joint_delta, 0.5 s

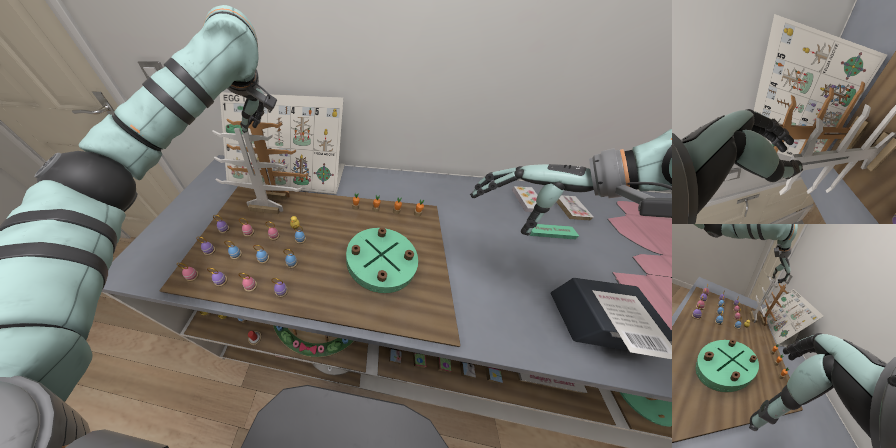R joints 52 82 -29 109 135 -67 7, 471 -223 232, -6 32 -94, 64 74 21, 81, tips 13 -10 103, 20 89 104, 6 90 105. L joints 84 54 -42 79 85 -121 59, 636 312 283, -4 46 -89, -100 2 5, 22, tips 13 -22 105, 20 -57 105, 5 -56 105. Torso joints 243. Base. Head 10 41. Camera 142 13 517, 66 13 -74, 16 -99 -2

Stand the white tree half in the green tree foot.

Rt500500500m499500500 L464510501514472538485499t500500500i500500500m500500500 B500500500
